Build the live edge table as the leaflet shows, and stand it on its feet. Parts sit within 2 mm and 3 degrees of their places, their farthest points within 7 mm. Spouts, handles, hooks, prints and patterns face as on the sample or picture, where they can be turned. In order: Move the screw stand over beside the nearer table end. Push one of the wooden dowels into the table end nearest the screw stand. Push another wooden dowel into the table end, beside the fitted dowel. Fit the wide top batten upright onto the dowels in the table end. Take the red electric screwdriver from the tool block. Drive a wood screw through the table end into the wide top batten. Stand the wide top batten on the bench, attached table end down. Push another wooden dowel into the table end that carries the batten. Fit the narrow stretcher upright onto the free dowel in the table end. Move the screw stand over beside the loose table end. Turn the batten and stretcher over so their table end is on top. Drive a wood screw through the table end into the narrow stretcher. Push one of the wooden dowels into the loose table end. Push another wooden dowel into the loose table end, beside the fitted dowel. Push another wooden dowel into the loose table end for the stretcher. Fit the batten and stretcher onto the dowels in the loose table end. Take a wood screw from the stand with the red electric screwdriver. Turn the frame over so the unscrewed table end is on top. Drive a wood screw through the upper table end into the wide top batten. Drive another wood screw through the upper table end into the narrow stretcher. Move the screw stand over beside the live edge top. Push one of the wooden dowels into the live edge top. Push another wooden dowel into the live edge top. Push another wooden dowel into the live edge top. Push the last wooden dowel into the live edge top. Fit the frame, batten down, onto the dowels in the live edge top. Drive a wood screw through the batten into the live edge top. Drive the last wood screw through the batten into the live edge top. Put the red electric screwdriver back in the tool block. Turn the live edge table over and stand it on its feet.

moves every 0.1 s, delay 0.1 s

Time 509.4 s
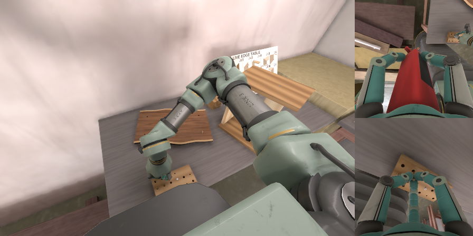C547 R483646310500600499592500538004t500490646i508505646m492505646e534555345 L396542279499600501558500582039t500524645i519483646m469491646e370504218 E476547

R522488538500518500500
R528494551501524500500
R532498559501528500500
R534500563500529500500
R534500564500530500500
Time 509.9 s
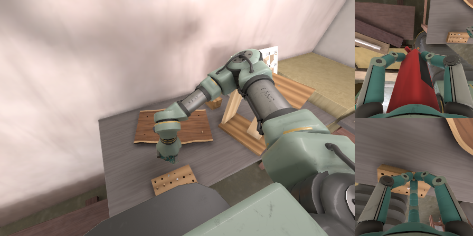C547 R493644330500600500600500507004t500490646i508505646m492505646e555552345 L396542279499600501558500582039t500524645i519483646m469491646e369504218 E476547

R534500564500530499500
R534500564501530499500
R534500564501530500500
R534500564501530500500
R533500564501530500500
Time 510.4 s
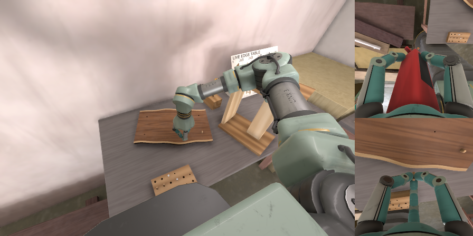C547 R510644363500600499589500455004t500490646i508505646m492505646e569554343 L396542279499600501558500582039t500524645i519483646m469491646e369504217 E476547

R533500564501530500500
R533500564501530500500
R533500563501530500500
R531501558501528499500
R527503550501524499500
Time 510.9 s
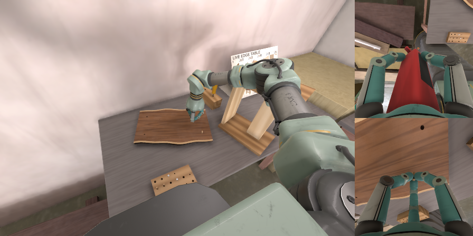C547 R523645390500600499562500421004t500490646i508505646m492505646e567558343 L396542279498600501558500582039t500524645i519483646m469491646e369504217 E476547

R521505538501518500500
R514507526501513500500
R508506514
R503505505 Lt499468480i462525468m547520468
hold
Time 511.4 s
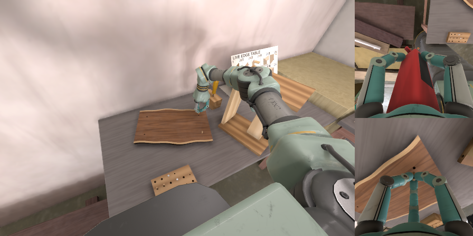C547 R531648405500600499542499409004t500490646i508505646m492505646e557564344 L396542279498600501558500582039t500524645i519483646m469491646e369504217 E476547

R501500498501500500500
hold
R501498498
hold
hold
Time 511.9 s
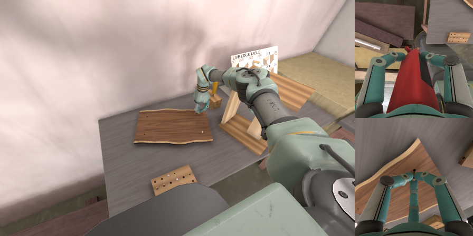C547 R531649405500600500542500409004t500490646i508505646m492505646e558565344 L396542279498600501558500582039t500524645i520483646m469490646e369504217 E476547

R501500498
R501502497
R501505496
R501507496
R501507497
R501506497
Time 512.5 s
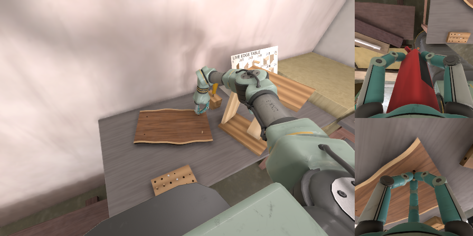C547 R531652404500600500542500409004t500490646i508505646m492505646e557567344 L396542279498600501558500582039t500524645i520483646m469490646e369504217 E476547

R501504498
R501503498
hold
hold
hold
hold
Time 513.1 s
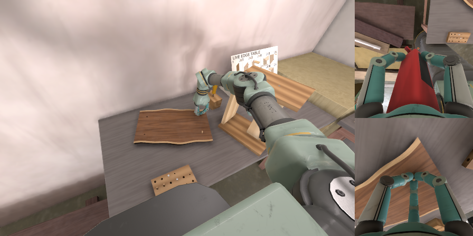C547 R531654404500600500542500409005t500490646i509505646m491505646e557568344 L396542279499600501558500582039t500524645i520483646m469490646e369504217 E476547

hold
Rt500504498i495497497m505497497
Rt500501499i498499499m502499499
R501498498t500499500i501500500m499500500
Rt500498500i502501500m498501500
Rt500497500i502501500m498501500 Lt499468480i461523468m546522467
Rm498501500
Rt500499500
Rt500499500i502501500
Rm499501500
R501494498m499501500
R501490498t500499501
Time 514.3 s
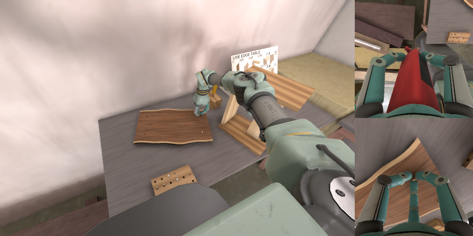C547 R531653404500600500542500409012t500486646i512507646m488507646e557568344 L396542279498600501558500582039t500524645i519483646m469491646e369504217 E476547

R501486498
R500486498
R500490498
hold
hold
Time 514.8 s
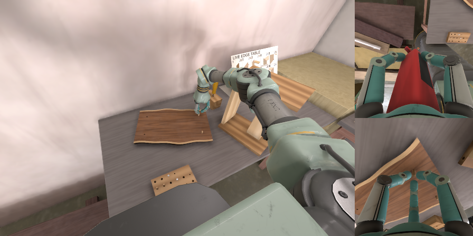C547 R531649404501600500542500409013t500485647i512507646m488507646e558565344 L396542279498600501558500582039t500524645i519483646m469491646e369504217 E476547

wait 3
R500498497
hold
R500497497
hold
hold
